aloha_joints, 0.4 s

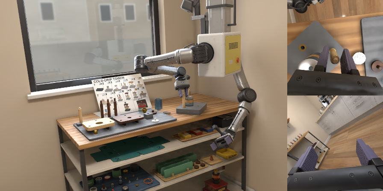R joints -29 -6 -57 57 -60 44 -129, -98 238 682, -7 100 5, 85 8 -52, 94. L joints 84 19 -113 131 97 -85 69, 228 94 934, -37 33 -87, 66 75 0, 31. Torso joints 452. Base. Camera -733 1728 1344, 62 -76 -21, -78 -62 -6
[1.460, 0.339, -1.973, 2.279, 1.695, -1.485, 1.206, 0.33, -0.500, -0.101, -0.998, 1.002, -1.050, 0.775, -2.259, 1.00, 0.452, 0.000, 0.000, 0.000]

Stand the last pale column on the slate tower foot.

[1.555, 0.429, -1.894, 2.350, 1.788, -1.515, 1.200, 0.39, -0.500, -0.103, -0.998, 1.001, -1.050, 0.776, -2.260, 1.00, 0.452, 0.000, 0.000, 0.000]
